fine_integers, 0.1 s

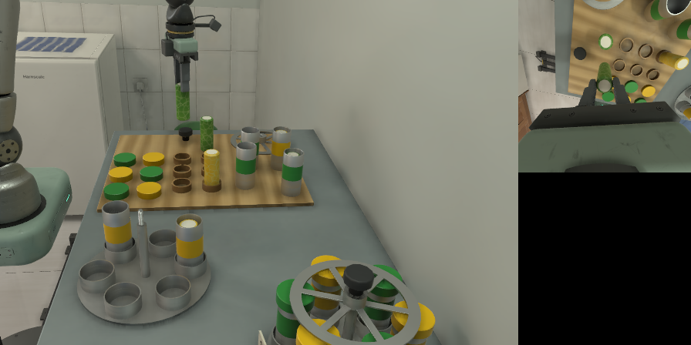R 440 189 1050, 0 0 -100, 35 -94 0, 30. Base. Camera 466 -972 1414, 14 87 -47, 99 -13 5
44018,18913,104989,-30909,-5568,8,3048,0,0,0

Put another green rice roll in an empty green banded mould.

48175,16468,106589,-30921,-5565,-30,2959,0,-1,0
